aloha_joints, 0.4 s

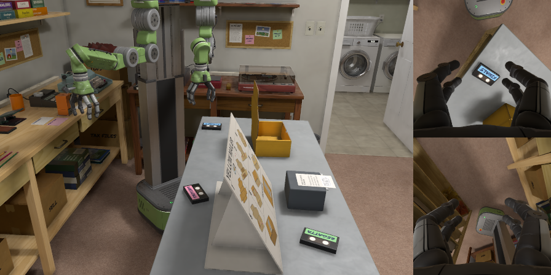R joints 66 3 77 28 51 -134 149, 288 -643 1007, 3 -1 -100, -96 -27 -3, 83, tips 19 -50 147, 18 49 147, -18 49 147, -18 -50 147. L joints -42 1 69 43 57 -145 0, 436 -116 1006, 3 0 -100, 17 99 1, 82, tips 19 49 147, 18 -49 147, -18 -49 147, -18 49 147. Torso joints 780. Base. Camera 1733 -1136 1522, -71 58 -40, 63 78 1
[-0.729, 0.011, 1.207, 0.747, 0.995, -2.539, -0.001, 0.65, 0.019, 0.049, 0.147, 0.018, -0.049, 0.147, -0.018, -0.049, 0.147, -0.018, 0.049, 0.147, 1.145, 0.055, 1.337, 0.482, 0.895, -2.345, 2.603, 0.66, 0.019, -0.050, 0.147, 0.018, 0.049, 0.147, -0.018, 0.049, 0.147, -0.018, -0.050, 0.147, 0.780, 0.000, 0.000, 0.000]

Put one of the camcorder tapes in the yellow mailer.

[-0.727, 0.012, 1.205, 0.748, 0.995, -2.538, -0.004, 0.66, 0.019, 0.050, 0.147, 0.018, -0.049, 0.147, -0.018, -0.050, 0.147, -0.018, 0.050, 0.147, 1.143, 0.052, 1.340, 0.483, 0.895, -2.345, 2.606, 0.66, 0.019, -0.050, 0.147, 0.018, 0.050, 0.147, -0.018, 0.049, 0.147, -0.018, -0.050, 0.147, 0.780, 0.003, -0.106, 0.225]
